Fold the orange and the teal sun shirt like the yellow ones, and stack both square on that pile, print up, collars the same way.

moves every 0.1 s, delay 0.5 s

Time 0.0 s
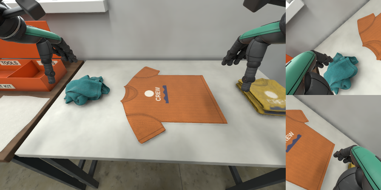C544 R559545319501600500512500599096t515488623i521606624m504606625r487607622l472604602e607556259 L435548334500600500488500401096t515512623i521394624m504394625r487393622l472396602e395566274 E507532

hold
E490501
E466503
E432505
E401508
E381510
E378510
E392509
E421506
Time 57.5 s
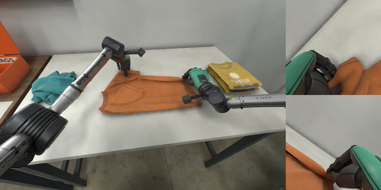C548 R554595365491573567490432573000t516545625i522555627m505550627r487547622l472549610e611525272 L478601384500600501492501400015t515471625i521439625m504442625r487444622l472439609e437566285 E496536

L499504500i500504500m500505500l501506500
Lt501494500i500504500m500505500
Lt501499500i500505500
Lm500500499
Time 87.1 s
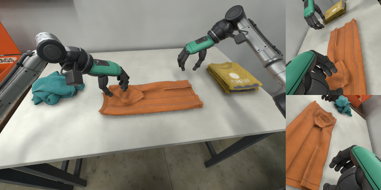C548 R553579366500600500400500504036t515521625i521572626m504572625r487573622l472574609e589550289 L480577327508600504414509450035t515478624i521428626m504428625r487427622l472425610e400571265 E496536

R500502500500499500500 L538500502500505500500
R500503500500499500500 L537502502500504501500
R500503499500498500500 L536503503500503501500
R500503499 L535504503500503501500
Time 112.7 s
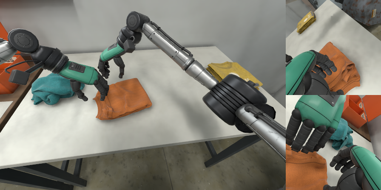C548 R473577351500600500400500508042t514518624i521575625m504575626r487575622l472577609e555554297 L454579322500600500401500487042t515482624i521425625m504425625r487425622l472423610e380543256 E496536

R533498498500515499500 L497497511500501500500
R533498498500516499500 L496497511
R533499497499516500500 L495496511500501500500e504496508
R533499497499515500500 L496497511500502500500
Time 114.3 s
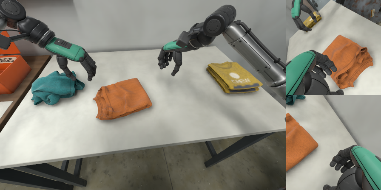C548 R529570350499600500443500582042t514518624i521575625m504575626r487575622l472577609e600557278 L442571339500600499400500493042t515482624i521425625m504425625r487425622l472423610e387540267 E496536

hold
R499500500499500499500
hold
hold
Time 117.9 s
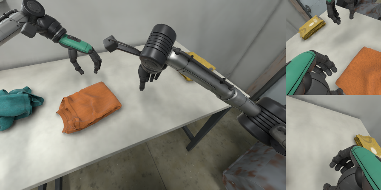C548 R497575333486599503522500597037t515521624i521573625m504573625r487574622l472576609e574565289 L445575352503599485403499476037t515479624i521427625m504427625r487427622l472425610e398540278 E496536

R473506493499508503500e479491506 L508506505497499502500
R476507494499508503500e481490506 L508507504498500502500
R483508496498506502500e487494504 L505508502499500502500
R490510499497504502500e494497502 L502509501499500502500
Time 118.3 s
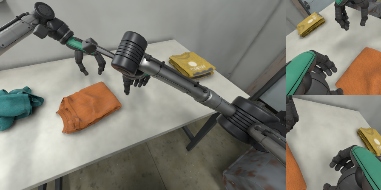C548 R486578330482598502535504594037t515521624i521573625m504573625r487574622l472576609e561567291 L448578354500598482403496476037t515479624i521427625m504427625r487427622l472425610e403541281 E496536

R494510500497502502500e498498501 L501510501499500503500
R495510500497502502500e499498501 L501510500499500503500
R495510500497502501500e498498501 L501510499500500503500
R494509500498502501500e498498501 L500510500500500503500
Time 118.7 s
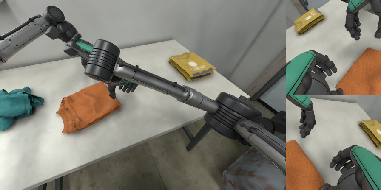C548 R476581328478598503545508589037t515521624i521573625m504573625r487574622l472576609e554563293 L451581356498598478403492475037t515479624i521427625m504427625r487427622l472425610e407541284 E496536

R496506501499501501500e499499500 L499506500
R499502500
hold
hold
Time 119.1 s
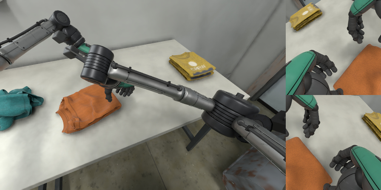C548 R473586328476597499548513587037t515521624i521573625m504573625r487574622l472576609e552562293 L451586356494597477404488475037t515479624i521427625m504427625r487427622l472425610e409542284 E496536

hold
hold
hold
R501500500
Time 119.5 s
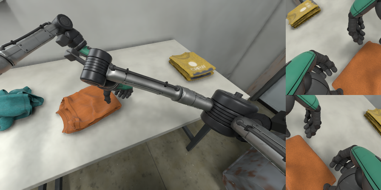C548 R472588329475597499549514586037t515521624i521573625m504573625r487574622l472576609e552562293 L451588356492597477404486475037t515479624i521427625m504427625r487427622l472425610e409542285 E496536

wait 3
R500503501e502498501 L501504499
R501506502e504496502 L502507499
R502508503e505496502 L503509500
R502508503500499500500e506496502 L503508500500501500500
R501508503e505495502 L502508499
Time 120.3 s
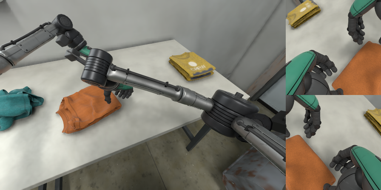C548 R472588329475597499549514586037t515521624i521573625m504573625r487574622l472576609e552563293 L451588356492597477404486475037t515479624i521427625m504427625r487427622l472425610e409542285 E496536

R501507503e505495502 L502508499
R501506502e504495502 L502507500
R501506500e503496501 L501506500
R500505499e502498500 L500505500
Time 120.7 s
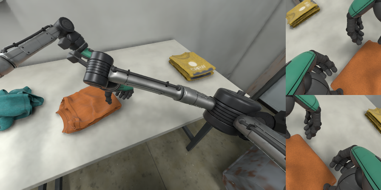C548 R473591330475597499548514586037t515521624i521573625m504573625r487574622l472576609e554561294 L452591356492597477404486476037t515479624i521427625m504427625r487427622l472425610e410543285 E496536

R500504499 L500505500
R500505500 L500505500
R500505500 L500505500
R500505500 L500505499
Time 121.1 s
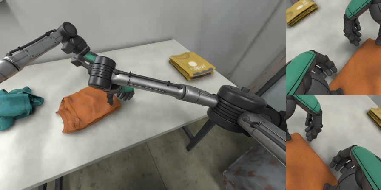C548 R473594331475597498548514587037t515521624i521573625m504573625r487574622l472576609e556559295 L453594356492597477404486476037t515479624i521427625m504427625r487427622l472425610e410545285 E496536

R500505499 L500504499
L499503500
L500501500
hold
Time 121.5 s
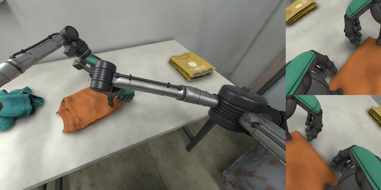C548 R473596331475597498548514587037t515521624i521573625m504573625r487574622l472576609e556559295 L453597356492597477404486476037t515479624i521427625m504427625r487427622l472425610e411546285 E496536

hold
hold
R500500500
R500501500 L500501499t500501501
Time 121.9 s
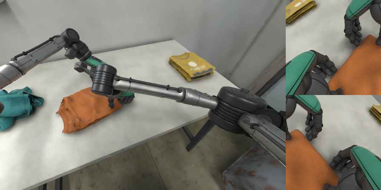C548 R473598331475597498548514587037t515521624i521573625m504573625r487574622l472576609e556560294 L452598356492597477404486476037t515479624i521427625m504427625r487427622l472425610e411546285 E496536

R499502500
R499502500 L499501500
R499502500 L499501500
R499503500 L500502499t501500500
R499503499
Lt501500499
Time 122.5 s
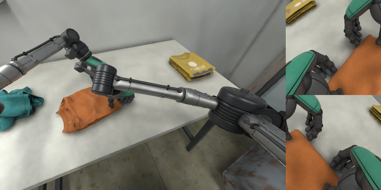C548 R473598331475597498548514587037t515521624i521573625m504573625r487574622l472576609e556560294 L453599356492597477404486476038t515480625i521427625m504427625r487427622l472425610e411547284 E496536

L500501500
Rt500500501 L500502500t500500499
hold
Rr500501500 L499502500r500499500
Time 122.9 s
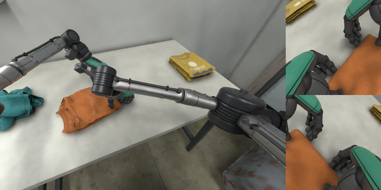C548 R473599331475597499548513587037t515521624i521573625m504573625r487573621l472576609e556561294 L452599355492597477404486476038t515480625i521427625m504427625r487427622l472425610e410547284 E496536

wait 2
Rt499499500m500500501
Rt500506499i500496500m500496500r500496500l500494500 Lt500496501i500505500m500505500r500505500l500504500
hold
Ri500496500m500495500r500496500l500494500 Li500505500m500505500r500505500
R500502500t500504500i500496500m500496500r500496500l500495500 L500502499t500495500i500505500m500505500r500505500l500505500
R500502500t500504500i500496500m500496500r500496501l500495500 L500502499t500494499i500505500m500505500r500505500l500505500
Ri500495500m500496500r500496501l500495500 Lt500494499i500505500m500505500r500505500l500505500
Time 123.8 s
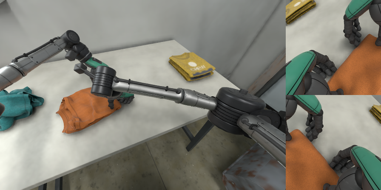C548 R473599331476597499548513587037t515521625i521573625m504573625r487574621l472575609e556561294 L452599356492597477404487476038t515480624i521427625m504427625r487427622l472425610e410547285 E496536

R500502500t500505500i500495500m500496500r500496500l501495500 Lt500494500i500506500m500505500r500505500l500506500
R500503500t499505500i500495500m500496500r500495500l501495500 L500502500i500506500m500505500r500505500l500506500
Rt499505500i500495500m500496500r500495500l500496500 L500502500t499494500i500507500m500505500r500505500l500506500
Rt499506500i500494500m500496501r500496500l500496500 Lt499492499i500507499m500505500r500505500l500506500
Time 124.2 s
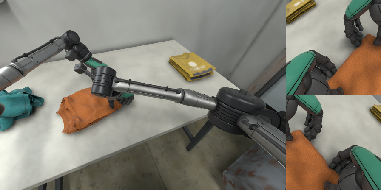C548 R473599331475597499548513587027t515526624i521568625m504567625r488568621l472568609e556561294 L452600355492597477404486476028t515476625i521433626m504434625r487434621l472431610e410547284 E496536

Rt500507499i500494499m500496500r500496500l500496500 Lt499497499i500508499m500505500r500505500l500506500
R500503500t500508499i500494500m500495500r500495500l500496500 Li500508499m500505500r500505500l501506500
Rt499509499i500494500m500495500l500496500 L500503500m500506499r500505500l501506500
Rt499503499i500494500m500495500r500495500l500496500 Li499507499m500506499r500505500l500506499
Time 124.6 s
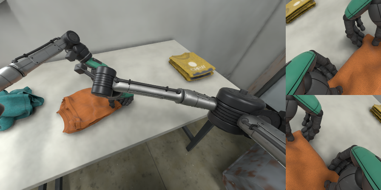C548 R472600331475597499548514587020t515528625i521563626m504563625r488563621l473561609e556561294 L452600355492597477404486476019t516473625i521438626m504440625r487440622l472438610e410547284 E496536

Ri500492499m500495500r500495500l500496500 Li499507499m500506500r500505500l500505499
Ri499491498m500494499r500495500l500495500 Li499507498m500505500r500505500
Ri499491498m500494499r500495500l500495500 Lt500494499i500504499m500501500
Ri499496499m500494499r500495500 Lt501486497i499507498m500502498
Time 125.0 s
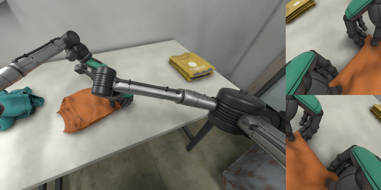C548 R472600331475597498548514587012t516531625i521558626m504558625r488557621l472557609e556561294 L452600355492597477404486476013t515473625i522444626m504445626r487446622l472445610e410547284 E496536

Rm500494499 Lt501478494i499510496m500504497
Rt500512497i499493497m500498498 Lt502474492i499513495m501506497
Rt501520494i499489496m501496497 L499502501500501500500
Rt502526491i499486494m501495496 Li498513495
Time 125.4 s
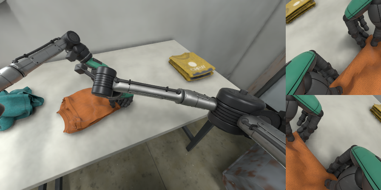C548 R472600331475597499548514587008t516530625i521553626m504553626r488551622l472551609e556561294 L452600355492597477404486476010t515474625i521449626m504450626r487452622l472451609e410547284 E496536

R499503500 L499503500t501478493m500507497
Rm500494497 L499503500i497514494
R500503500t501523492 Lm500507497
Lt502477492m500508496
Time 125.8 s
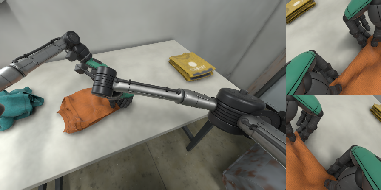C548 R472600331475597499548514587005t516531625i521551626m504551626r488547622l472549609e556561294 L452600355492597477404486476004t516468624i522449626m504450626r487453622l472451609e410547285 E496536

hold
hold
R500504500 L499502501
hold
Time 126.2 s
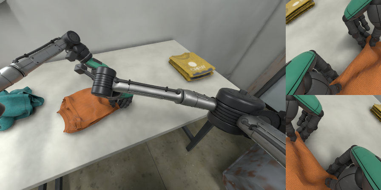C548 R472600331475597499548514587003t516533624i523551626m504551625r488547622l472549609e556561294 L452600355491597477404486477004t515468624i518449626m504450626r487453622l472451609e411547285 E496536

R500503500 L499503501
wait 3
R499500499500499499500 L498499501500499499500
R499497499500498499500 L497496500500498499500
R499495498501498499500 L497494500500498498500
R499493498501498499500 L498492500501498498500i502515494
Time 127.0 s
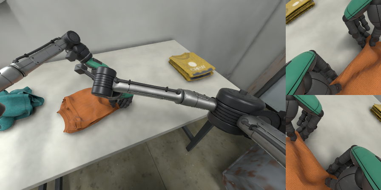C548 R472600331475597499548514587003t516533625i523551626m504552625r488547622l472549609e556561294 L452600355491597477404486477003t515468624i518449626m503450626r487453622l472451609e411547285 E496536

R499492498501498499500 L498491499501498498500
R498491497502498499500m501493497 L497491499
R497488496502499498500 L496489498501499497500t501477492
R496486495503500497500e493486506 L494485497502499496500
R495484494504500497500e492479508 L492484496502499496500
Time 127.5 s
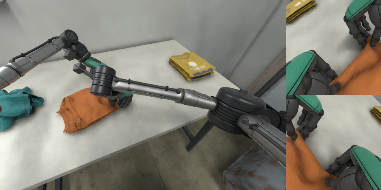C548 R472598330476597499546512588003t516534624i523552626m504552626r488547622l472549609e556560294 L452598355494597476404488475003t515467624i518449626m503450626r487453622l472451609e409547283 E496536

R494484493503500497500e491477507 L492483496502500496500
R495484493503501497500e490476506 L493483496503500496500
R496484493503501496500e491475506 L493483496503500495500
R495485493503500496500e490475505 L493484496502499495500
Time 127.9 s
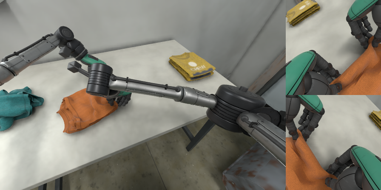C548 R471593329478598501545509589003t516534624i523551626m504552626r488547622l472549609e553557296 L450594354498598478404491473003t517468625i525450626m503450626r487453622l472451609e404546281 E496536

R495485494503500497500e490475503 L493484496502499496500
R496483495504500497500e492475502 L494483497502499496500
R497482495504500497500e492474502 L495482497502499496500
R498483495503500497500e493474501 L495482497502499495500m502508496
